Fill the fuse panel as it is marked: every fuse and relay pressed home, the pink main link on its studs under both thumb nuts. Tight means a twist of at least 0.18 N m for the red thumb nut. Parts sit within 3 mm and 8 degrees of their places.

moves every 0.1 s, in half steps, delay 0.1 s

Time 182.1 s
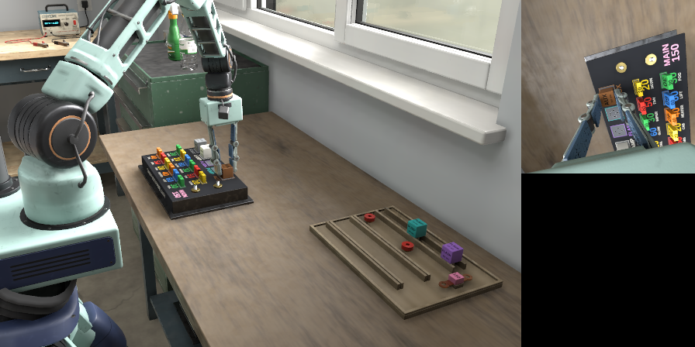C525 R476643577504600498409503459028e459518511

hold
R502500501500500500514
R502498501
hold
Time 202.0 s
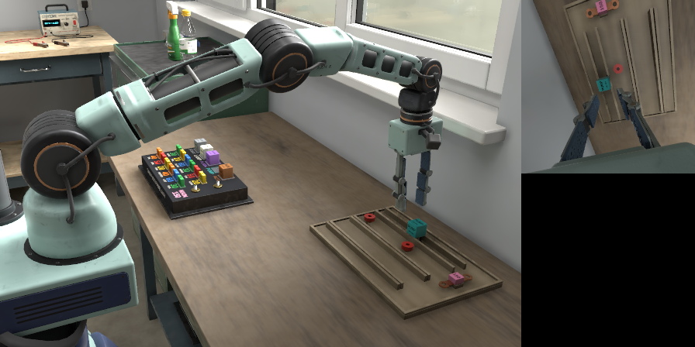C525 R585637513506600504409507458043e508551464

R509518493
R502510501
R499504502
hold
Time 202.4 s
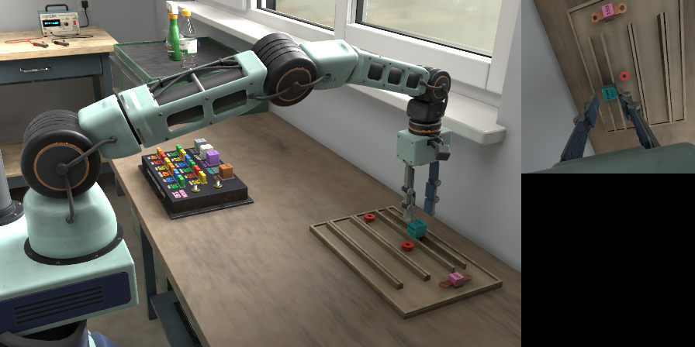C525 R587641512507600503409508458043e508553465

hold
R500508500
R497516501
R497526501
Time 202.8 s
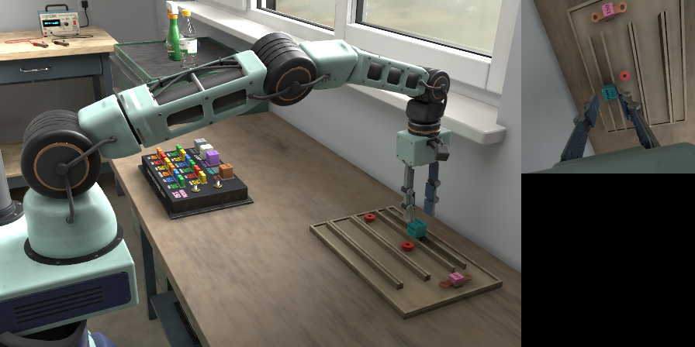C525 R587642512507600503409508458043e509553465

R497530501500502500500
R500528500
R500520500
R500512500
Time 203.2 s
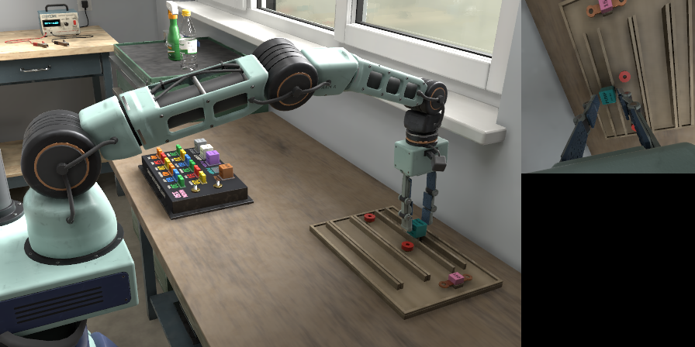C525 R587647512507600503409508459043e509555465

R500506500
hold
R500500500500500500460
R500500500500500500460
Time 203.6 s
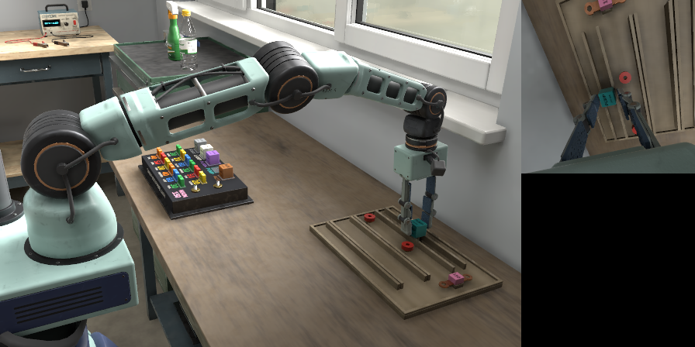C525 R587649512507600503409508459043e509556465

R500500500500500500460
hold
hold
hold
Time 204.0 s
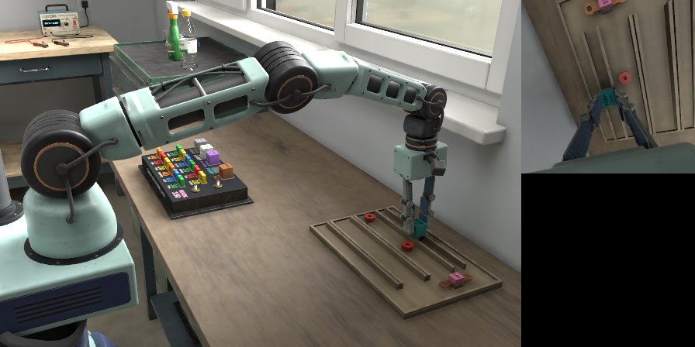C525 R587649512507600503409508459029e509556465

hold
hold
R500490500
R500478500
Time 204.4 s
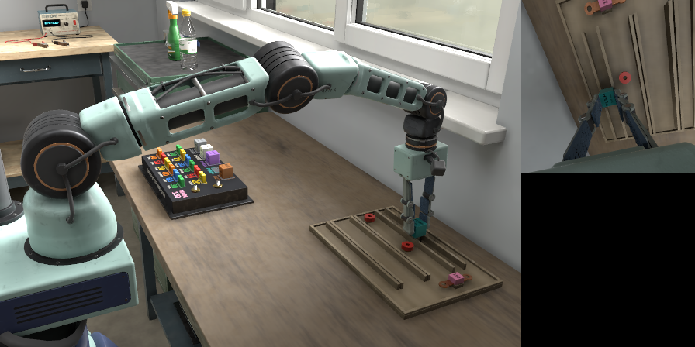C525 R587649512507600503409508459028e509556465

R499460502
R496444505
R478428515
R455424529499500502500
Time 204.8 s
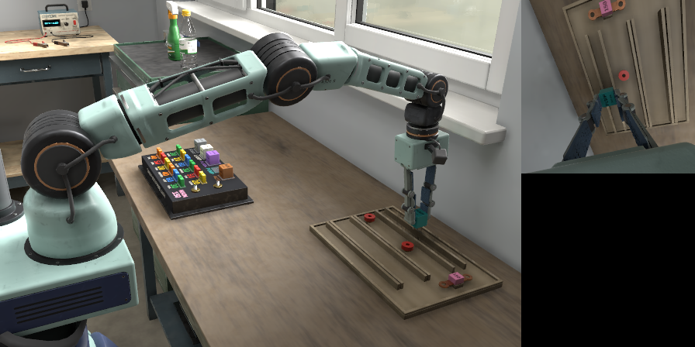C525 R586639513507600503409508459028e507549465

R431444544
R416470553
R410488557498500504500e468452514
R409496559e470462515
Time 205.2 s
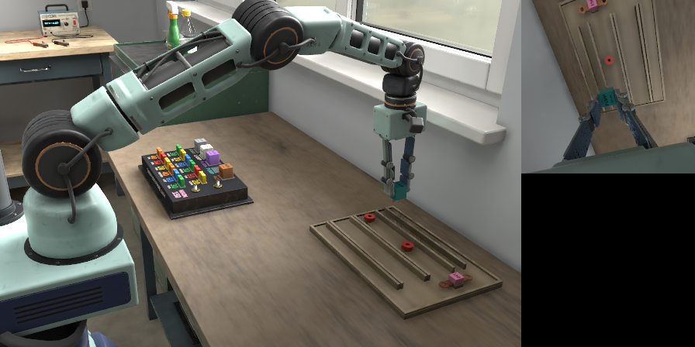C525 R570628523507600502409507459028e500535467

R409500559e468466519
R409500559
R409500561
R409500561498500504500
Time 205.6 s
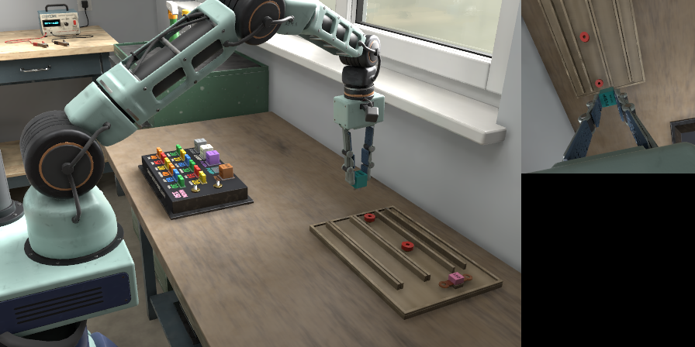C525 R551628536506600502409506459028e492528472

R409500559
R410500557
R409500561501500503500
R409498561
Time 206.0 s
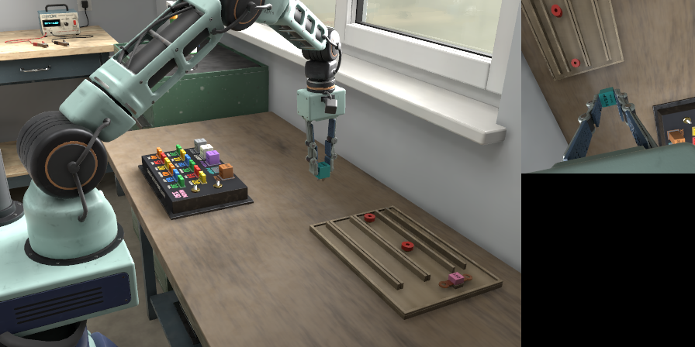C525 R531628549504600501409504459028e485525479

R409500559
R409500559499500502500
R410500562
R409500561
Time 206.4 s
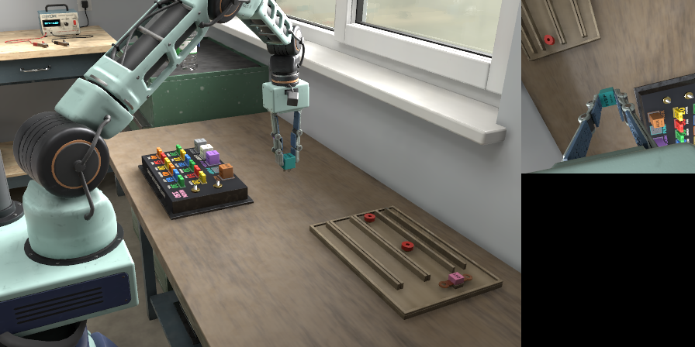C525 R511628562503600501409503459028e477524487

R409500561501498503500
R409500561
R410500562501500503500
R409502559
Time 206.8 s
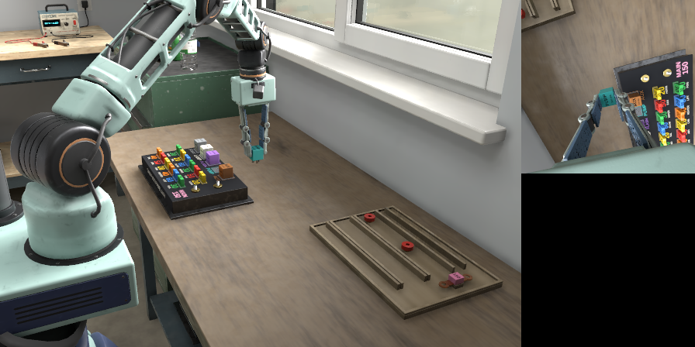C525 R493628573502600501409502458028e471526494

R415510555
R424518550499500502500
R446532535
R469540522
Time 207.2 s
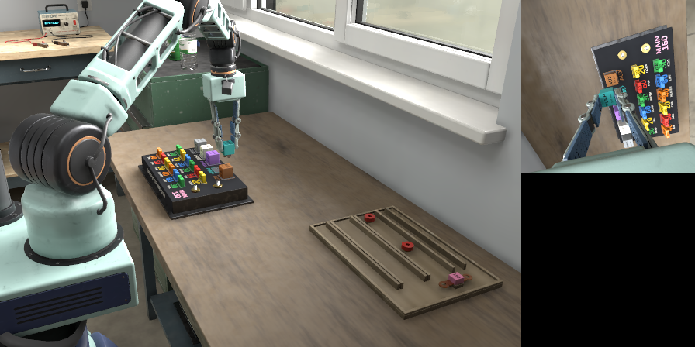C525 R475630585501600500409501459028e463532503

R488534508
R497524503
R500514500
R500510500
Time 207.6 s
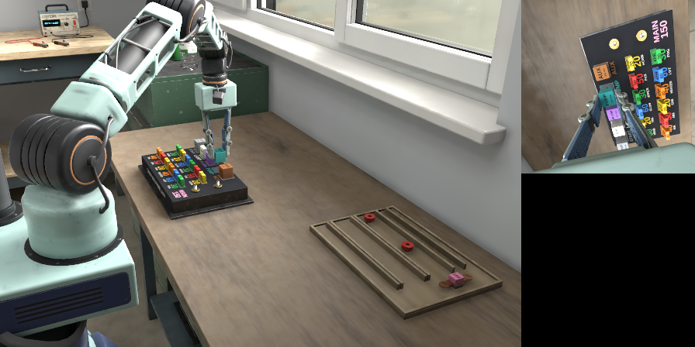C525 R471637588500600500409500459028e461536506

hold
hold
hold
hold
hold
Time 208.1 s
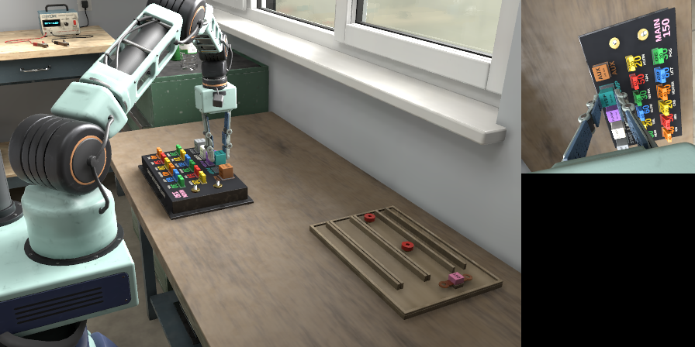C525 R471639588500600500409500459028e461537507

R500504500
R500508500501500498500
R500512500
R499510502
R500510500
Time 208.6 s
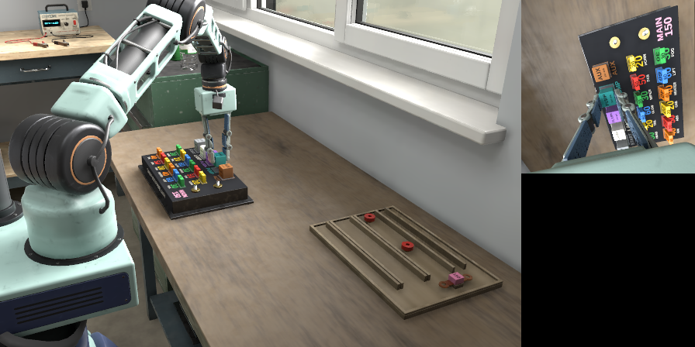C525 R471640588501600500409501459028e461538507

R500510500
hold
hold
R500524500
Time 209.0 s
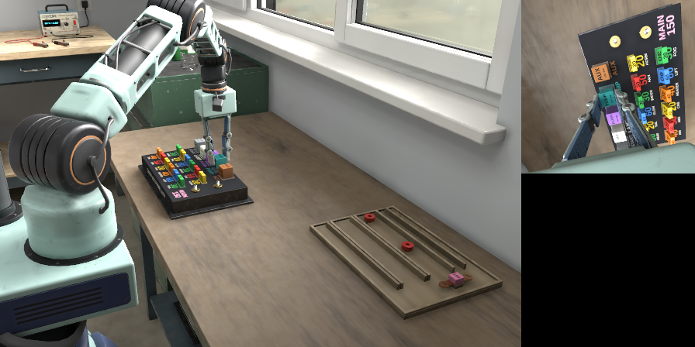C525 R471641588501600500409501459028e461538507

R500540500
R497548501
R497554501
R500550500
